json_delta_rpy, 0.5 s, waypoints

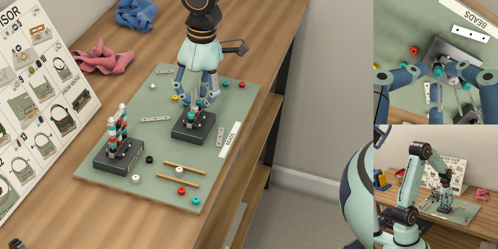R 417 -22 83, -1 0 -100, 3 100 0, 26, tips 0 -21 146, 18 11 146, -18 11 146. Base. Camera 112 955 815, 25 -74 -62, -94 -35 4

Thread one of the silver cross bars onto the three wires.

{"arm": {"position": {"x": 1.3, "y": 0.1, "z": 69.0}, "rotation": {"roll": 0.0, "pitch": -0.1, "yaw": 0.0}, "thumb": {"thumb_x": 0.0, "thumb_y": -0.6, "thumb_z": 0.0}, "index": {"index_x": -0.3, "index_y": -0.3, "index_z": -0.1}, "middle": {"middle_x": -0.7, "middle_y": 0.5, "middle_z": 0.0}}, "base": {"forward": -0.1, "left": 0.0, "turn_left": 0.0}}
